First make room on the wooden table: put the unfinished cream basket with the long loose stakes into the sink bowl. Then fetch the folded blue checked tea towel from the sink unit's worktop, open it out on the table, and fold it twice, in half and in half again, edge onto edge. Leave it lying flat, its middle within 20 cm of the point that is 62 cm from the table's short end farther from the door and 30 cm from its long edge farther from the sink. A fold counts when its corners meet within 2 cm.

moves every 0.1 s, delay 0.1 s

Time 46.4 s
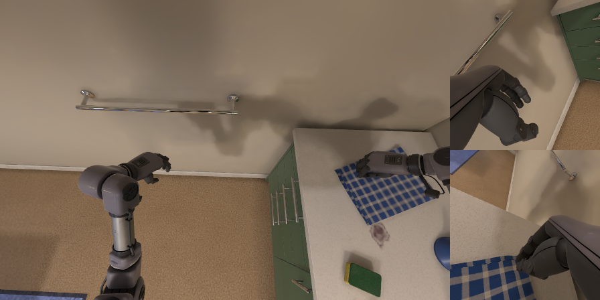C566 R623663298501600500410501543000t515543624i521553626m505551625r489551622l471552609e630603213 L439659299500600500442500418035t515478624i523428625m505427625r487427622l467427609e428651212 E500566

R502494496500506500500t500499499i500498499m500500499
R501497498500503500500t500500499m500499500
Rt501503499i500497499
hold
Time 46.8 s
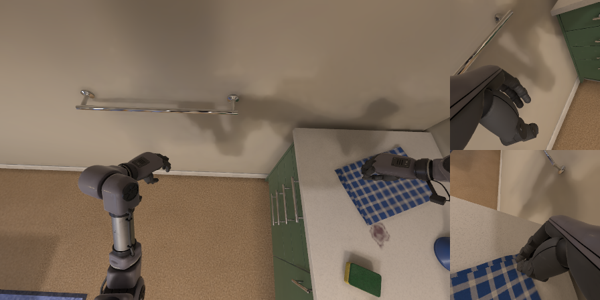C566 R624660296500600499415501552000t514542624i521552626m505550625r489551622l471552609e635590209 L439659299500600500442500418035t515478624i523428625m505427625r487427622l467427609e428651212 E500566

hold
R500502502500498500500t500504499
R499504504501495500500t500498500i500503500m500505500r500505501l499505501
R498508508501492500500t500486501i501514501m500511501r499514501l498510501
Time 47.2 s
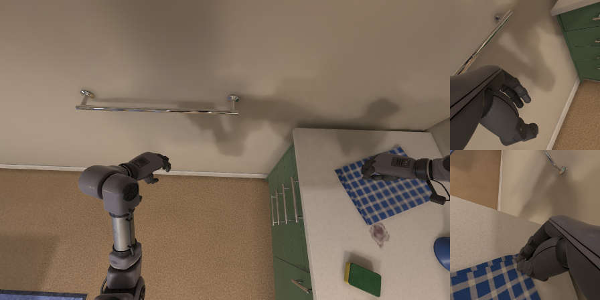C566 R624660296500600500414500551000t514543624i521552626m505550626r489551622l471553609e634591209 L439659299500600500442500418035t515478624i523428625m505427625r487427622l467427609e429651212 E500566

R498510511500488500500t500478500i502518500m500523502r498519501l496519500
R497512513500486500500i501516500m500516500r499513499
R497513514500485499500i501509499m500510498r499509499
R497514515500484499500m500503499l499503500
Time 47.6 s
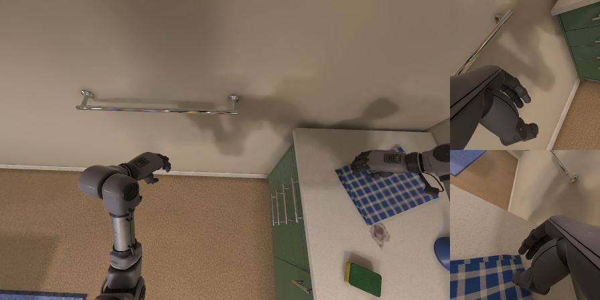C566 R623665301500600501406499534033t514522624i523571626m505571626r487569622l467571609e626608217 L439659299500600500442500418035t515478624i523428625m505427625r487427622l467427609e429651212 E500566

R496513515500484500500
R496512513499485500500t501500500
R497511512500487499500
R498508509500490499500i500499500
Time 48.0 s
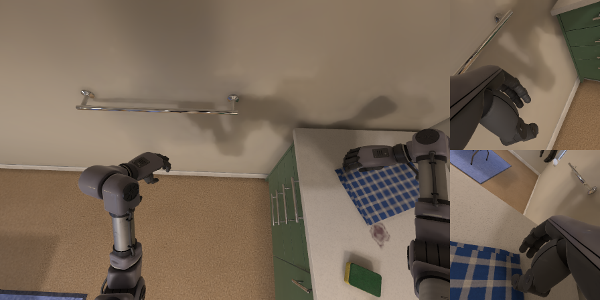C566 R622670307499600500401499511037t515521624i523573626m505573626r487573622l467573609e614618234 L439659299500600500442500418035t515478624i523428625m505427625r487427622l467427609e429651212 E500566

R499505505500494499500
R500502502500497499500
R500501501
hold
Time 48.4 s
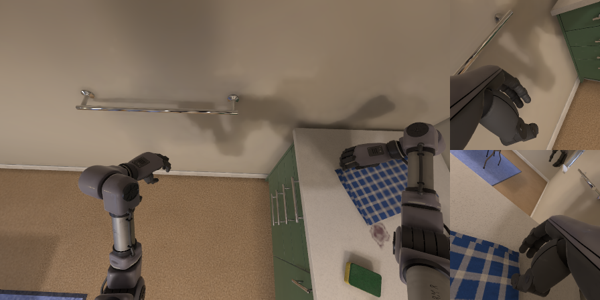C566 R621672310500600501400500503037t515521624i523572625m505573626r487573622l467573609e609620241 L439659299500600500442500418035t515478624i523428625m505427625r487427622l467427609e429651212 E500566

hold
R502506498i500498500m500498500r500498500l500498500
R503513497499499501500t500501500m500498499
R503516496t500508499i500496499m500497499
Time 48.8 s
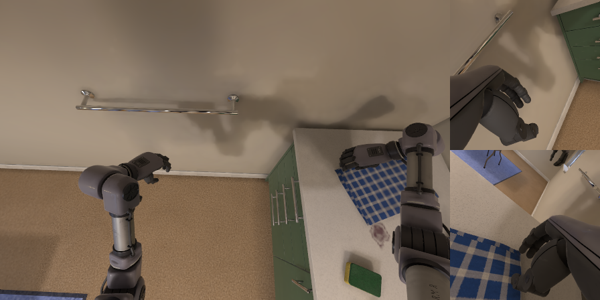C566 R622673309500600501400500503036t515521624i523571625m505572626r487572622l467572609e609620241 L439659299500600500442500418035t515478624i523428625m505427625r487427622l467427609e429651212 E500566

R503514497500499500500t500502501i500499500m500499500
R503508498t500503500i500498500m500498500
Rt500498500i500502500m500501500
Rt500499500m500501500
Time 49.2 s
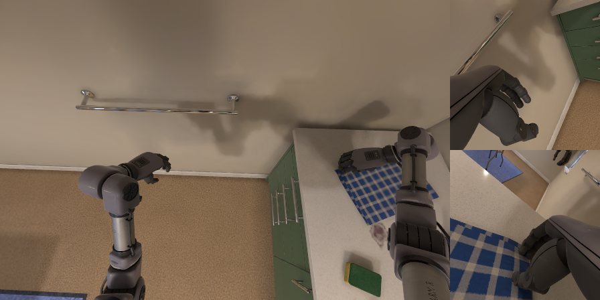C566 R623679308499600500400499501029t515525624i522569625m505569625r487571622l467571609e607620243 L439659299500600500442500418035t515478624i523428625m505427625r487427622l467427609e429651212 E500566

Ri500502500m500501500
hold
R500501500
R500502500
R500503500
hold
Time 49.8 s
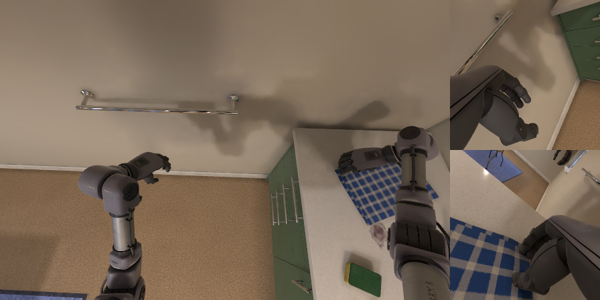C566 R623679308500600500400500501032t515524624i523570625m505571625r487571622l467571609e607620243 L439659299500600500442500418035t515478624i523428625m505427625r487427622l467427609e429651212 E500566

R499503499
Rr500499500l500499500
Rt500504500i500497500m500496500r500496500l501496500
Rt500505500r500495500l501495500
Ri500496500m500496500r500495500l501495500
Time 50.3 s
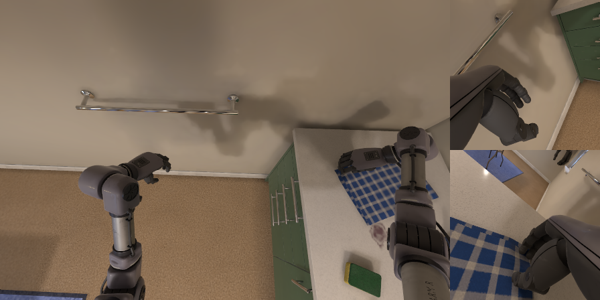C566 R623679308499600500400499501029t515525624i522569625m505569625r487568622l467569609e607620243 L439659299500600500442500418035t515478624i523428625m505427625r487427622l467427609e429651212 E500566

Rt500505500i500497500m500495500r500495500l501495500
Rt500505500i500496500r500495500l501495500
Rt500505500m500495500r500495500l501495500
Rt500506499i500496500m500495500r500495500l501495500
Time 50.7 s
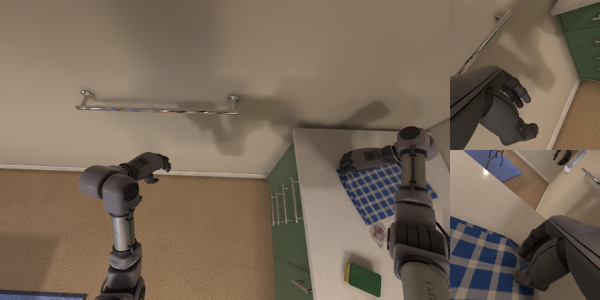C566 R623679308499600500400499501021t515529625i522566625m505564625r488562622l469562609e607620243 L439659299500600500442500418035t515478624i523428625m505427625r487427622l467427609e429651212 E500566

Rt500506499i500496500m500495500r500495500l501495500
Rt500506499i500496500m500495500r500495500l501495500
Rt500505500i500496500m500495500r500494500l501494500
Rt500505500i500495500m500495500r500494500l501494500
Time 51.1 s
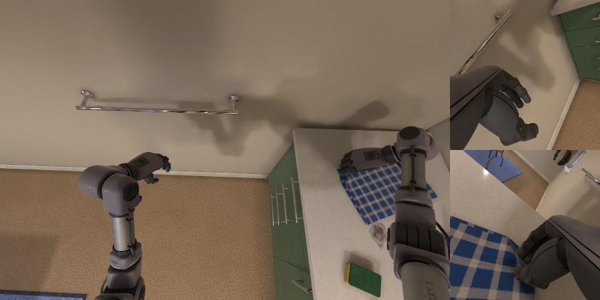C566 R623679308499600500400499501013t515533624i522563625m505559626r488556622l470556610e607620243 L439659299500600500442500418035t515478624i523428625m505427625r487427622l467427609e429651212 E500566

R500503499t500505500i500495500m500494500r501494500l501494500
Rt500506500i499494500m500494500r501494500l501495500
Rt500507500i499494500m500494500
R500503499t500508499i499493499m500493499
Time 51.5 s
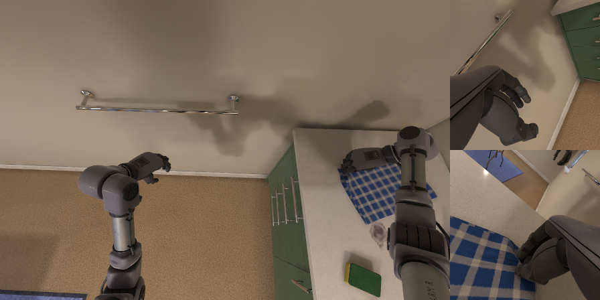C566 R623679308499600500400499501005t514536625i521558626m505554626r489548622l472549610e607620243 L439659299500600500442500418035t515478624i523428625m505427625r487427622l467427609e429651212 E500566

Rt501505499i499492499m500498499
R500503499t501508498i499494499m500497499
Rt503523491i499488495m500493496
Rt505537483i498481491m500489494
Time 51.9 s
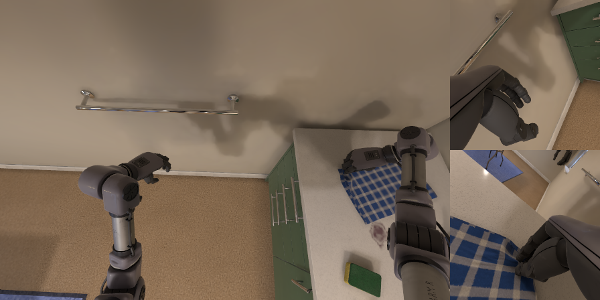C566 R623679308499600500400499501002t514537626i521555627m505552626r489547622l472548610e607620243 L439659299500600500442500418035t515478624i523428625m505427625r487427622l467427609e429651212 E500566

Rt507544476i498479489m500487493
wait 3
Rt507541477
R499499499
R499497498
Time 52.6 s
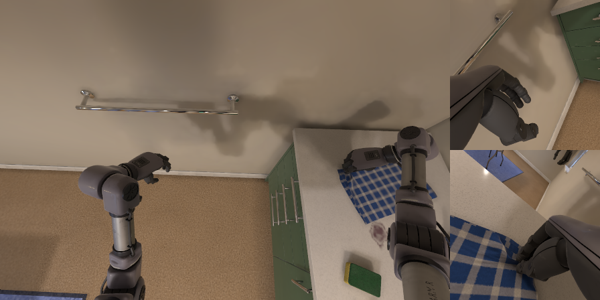C566 R623679308500600500400500501000t514540625i521553625m505552626r489547622l472548610e607620243 L439659299500600500442500418035t515478624i523428625m505427625r487427622l467427609e428651212 E500566

R500494497
R502488496500501500500
R502483494500504500500
R502482491500508500500
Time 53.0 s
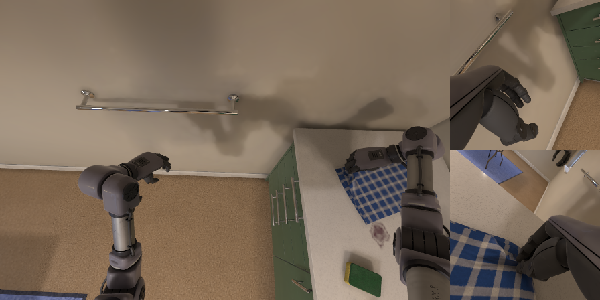C566 R623675307500600500400500503000t513540625i521552625m505552626r489547622l472548610e609620241 L439659299500600500442500418035t515478624i523428625m505427625r487427622l467427609e429651212 E500566

R503483489500511500500
R503483488500515500500
R503485488500517501500
R503486487500518501500
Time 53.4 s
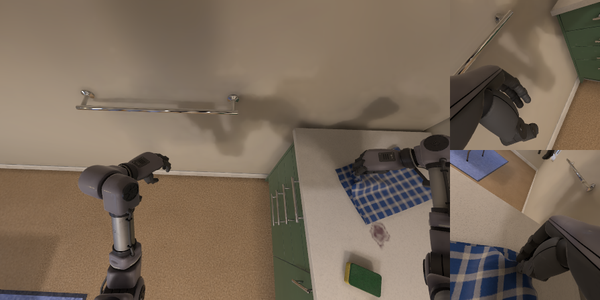C566 R624667302501600500402501522000t514540625i521552625m505552626r489547622l472548610e619616227 L439659299500600500442500418035t515478624i523428625m505427625r487427622l467427609e428651212 E500566

R503486488500518501500
R502486488500517500500
R502489490500514500500
R501492493500509501500
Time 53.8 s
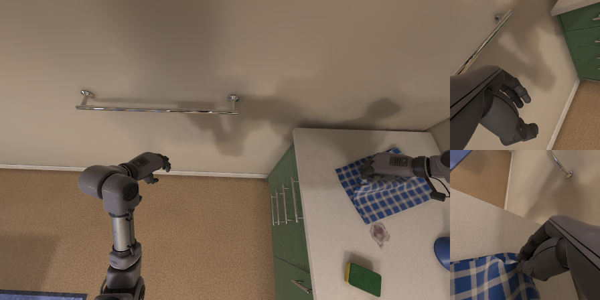C566 R625661297501600499411501546000t514540625i521553625m505552626r489547622l472548610e631600212 L439659299500600500442500418035t515478624i523428625m505427625r487427622l467427609e428651212 E500566

R501495497501505501500
hold
R500500499500501500500
hold
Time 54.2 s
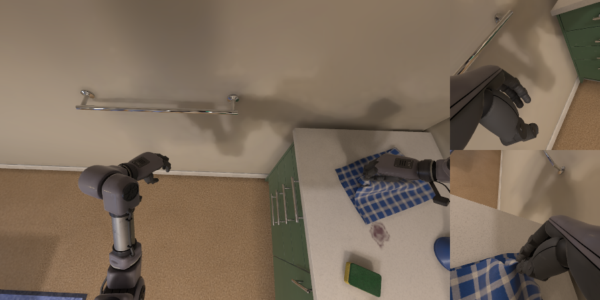C566 R626660295500600500415500552000t514540625i521553625m505552626r489547622l472548610e635588209 L439659299500600500442500418035t515478624i523428625m505427625r487427622l467427609e428651212 E500566

hold
hold
R500500501
R499500502 B500500499
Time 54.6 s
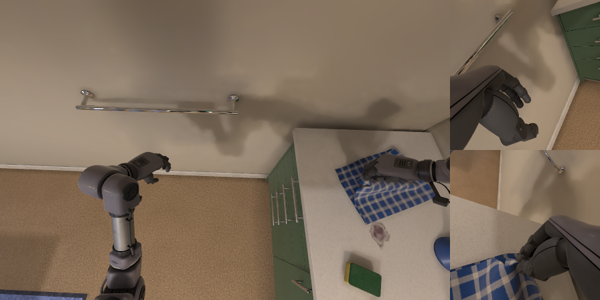C566 R626660295500600500415500552000t514540625i521553625m505552626r489547622l472548610e635588209 L439659299500600500442500418035t515478624i523428625m505427625r487427622l467427609e429651212 E500566

R498500503 B500500497
R497500505500499500500 B499500495
R496500507500498500500 B499500493
R493501508 B499500492
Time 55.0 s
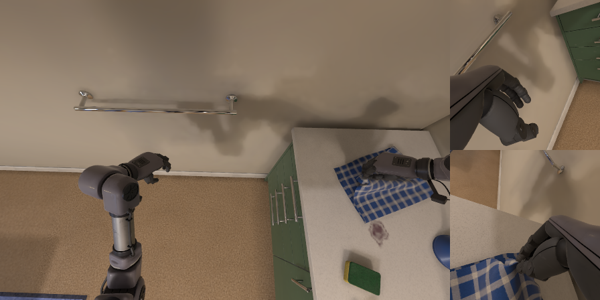C566 R625660297500600500414500551000t514540625i521553625m505552626r489547622l472548610e634592210 L439659299500600500442500418035t515478624i523428625m505427625r487427622l467427609e429651212 E500566

R492500510500498500500 B499499490
R491500511500497500500 B499499489
R491500512 B499500488
R489500514500498500500 B499500486
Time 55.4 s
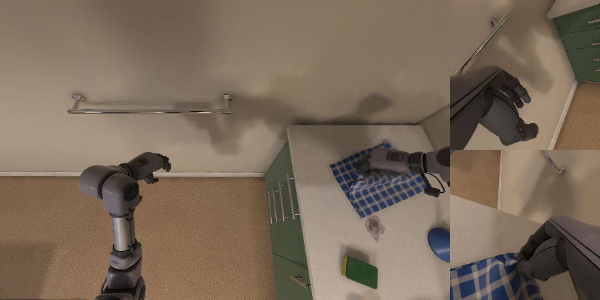C566 R621660301500600500412500548000t514540625i521553625m505552626r489547622l472548610e630601214 L439659299500600500442500418035t515478624i523428625m505427625r487427622l467427609e429651212 E500566

R488500514500497500500 B499499484
R487500515500496500500 B499499483
R486500516500496500500 B498500482
R483500518500496500500 B498500481
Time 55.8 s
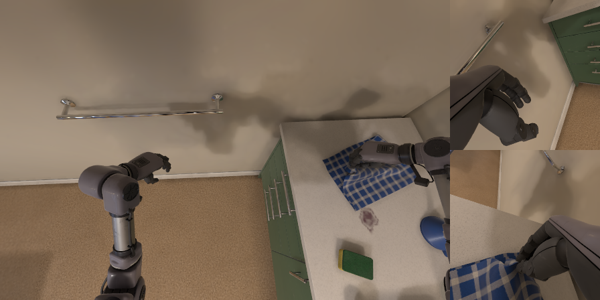C566 R617660307500600500411500545000t514540625i521553625m505552626r489547622l472548610e624612220 L439659299500600500442500418035t515478624i523428625m505427625r487427622l467427609e429651212 E500566

R483500518500496500500 B498499480
R483500519500496499500 B498499479
R482500519500496499500 B498499478
R480500519500496500500 B498499477
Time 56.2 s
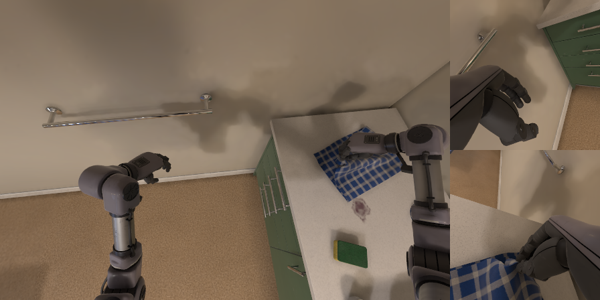C566 R608660316500600499408500538000t514540625i521553625m505552626r489547622l472548610e614620232 L439659299500600500442500418035t515478624i523428625m505427625r487427622l467427609e429651211 E500566

R480500520500496500500 B498500477
R479500519500495500500 B498500476
R477501519500495500500 B498499476
R478500519500496500500 B497499476
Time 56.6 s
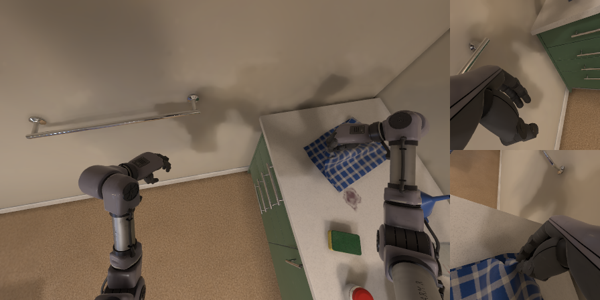C566 R599660325500600499405500532000t514540625i521553625m505552626r489547622l472548610e603624244 L439659299500600500442500418035t515478624i523428625m505427625r487427622l467427609e429651211 E500566

R477499519500495500500 B497499476
R477500517500495499500 B498499476
R477500518500496499500 B498499476
R478500517500496500500 B498500477
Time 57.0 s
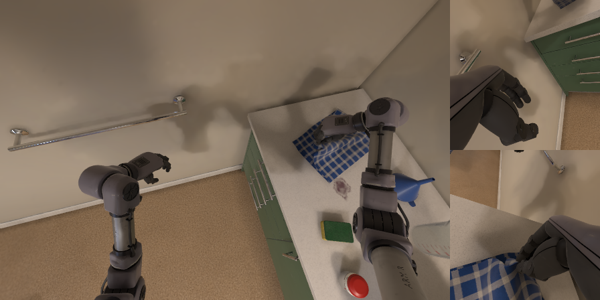C566 R589660333500600500403500525000t514540625i521553625m505552626r489547622l472548610e592625254 L439659299500600500442500418035t515478624i523428625m505427625r487427622l467427609e429651211 E500566

R477500516500495500500 B498500477
R477500515500496500500 B498499478
R478500515500496500500 B498499478
R479500513500496500500 B498499479
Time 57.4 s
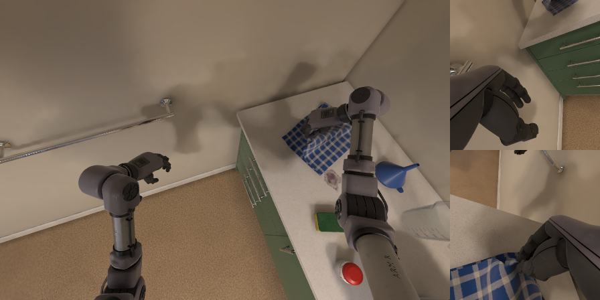C566 R580660339500600499402500519000t514540625i521553625m505552626r489547622l472548610e582624262 L439659299500600500442500418035t515478624i523428625m505427625r487427622l467427609e429651212 E500566

R479500513500496500500 B498499480
R480500512500496500500 B498499481
R481499511500497500500 B498500482
R482500510501497500500 B498500483
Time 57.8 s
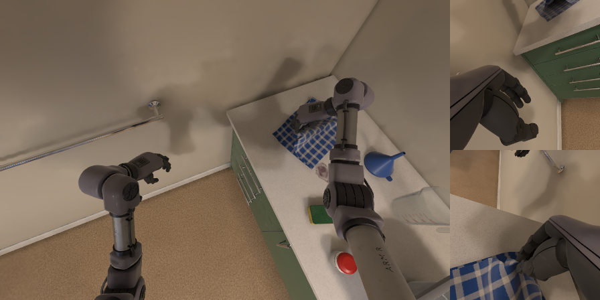C566 R570660345500600499401500512000t514540625i521553625m505552626r489547622l472548610e574620270 L439659299500600500442500418035t515478624i523428625m505427625r487427622l467427609e429651211 E500566

R484500508501497500500 B499500485
R486500507500497500500 B499499486
R486499508500498500500 B499499487
R489500506500498500500 B499500489
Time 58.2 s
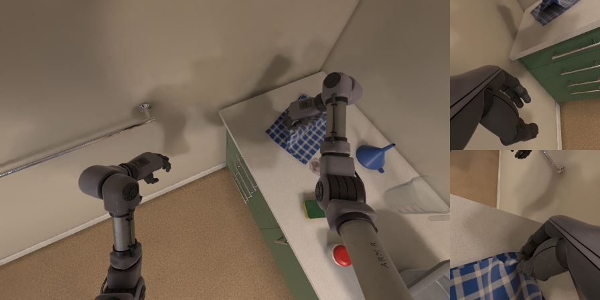C566 R563660349500600500400500508000t514540625i521553625m505552626r489547622l472548610e568617274 L439659299500600500442500418035t515478624i523428625m505427625r487427622l467427609e429651212 E500566

R490500505500498500500 B499500491
R491500504 B499500492
R494500503500499500500 B499500494
R495500502 B500500496
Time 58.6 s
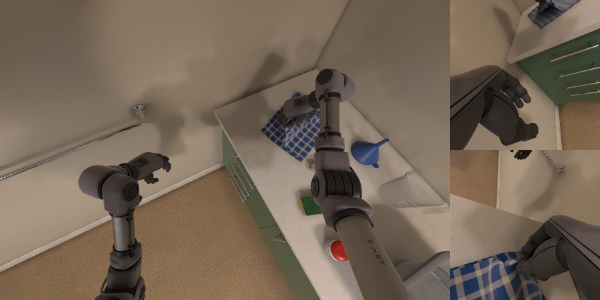C566 R559660351500600500400500505000t514541625i521553625m505552626r489547622l472548610e565615276 L439659299500600500442500418035t515478624i523428625m505427625r487427622l467427609e429651212 E500566

B500500497
R499500501
hold
hold
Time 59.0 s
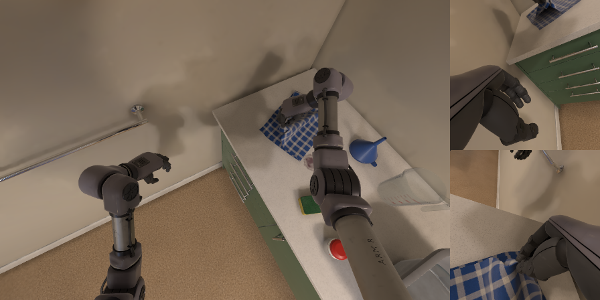C566 R558660352500600500400500505000t514541625i521553625m505552626r489547622l472548610e564614277 L439659299500600500442500418035t515478624i523428625m505427625r487427622l467427609e429651212 E500566

hold
hold
B499500496
B498501485
B496502470
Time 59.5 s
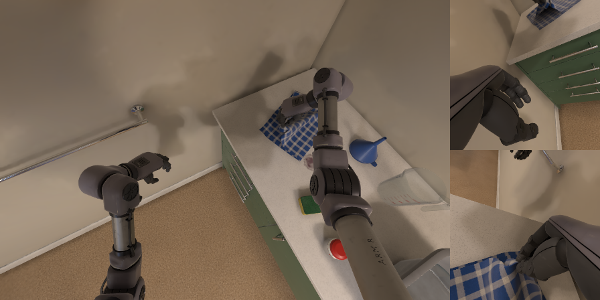C566 R558660352500600500400500505000t514541625i521553625m505552626r489547622l472548610e564614277 L439659299500600500442500418035t515478624i523428625m505427625r487427622l467427609e429651212 E500566

B493503455
B491503444
B490504435
B490504431
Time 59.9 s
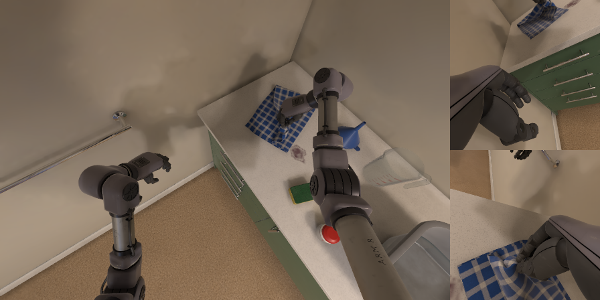C566 R558660352500600500400500505000t514541625i521553625m505552627r489547622l472548610e566614274 L439659299500600500442500418035t515478624i523428625m505427625r487427622l467427609e429651213 E500566

B490505430
B490505433
B492504441
B493502453
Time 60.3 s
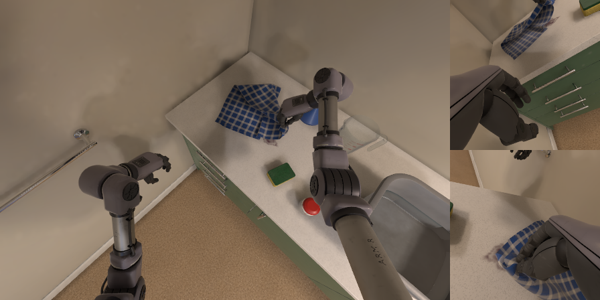C566 R558660352500600500400500505000t514541625i521553626m505552627r489547622l472548610e566614274 L439659299500600500442500418035t515478624i523428625m505427625r487427622l467427609e429651213 E500566

B495502467
B497501481
hold
hold
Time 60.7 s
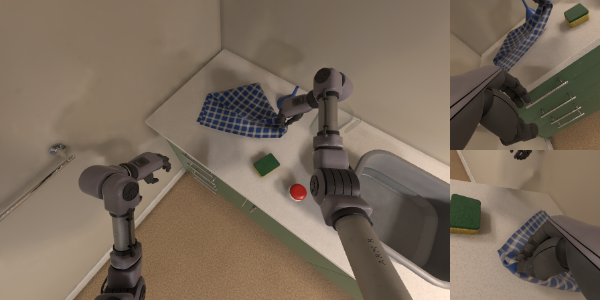C566 R558660352500600500400500505000t514542624i521554626m505552627r489547622l472548610e564614277 L439659299500600500442500418035t515478624i523428625m505427625r487427622l467427609e429651212 E500566

hold
hold
hold
hold
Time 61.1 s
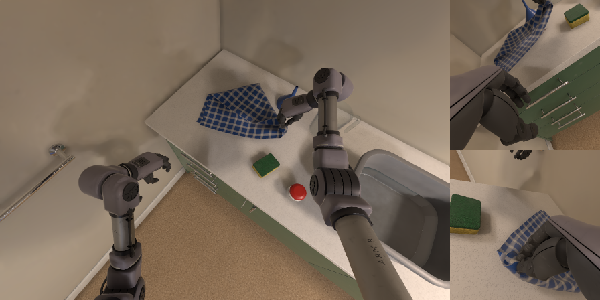C566 R558660352500600500400500505000t514542624i521554626m505552627r489547622l472548610e564614277 L439659299500600500442500418035t515478624i523428625m505427625r487427622l467427609e429651212 E500566

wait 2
L503501506
L506502514500499500500
L512504525500498500500
L516506535500498500500
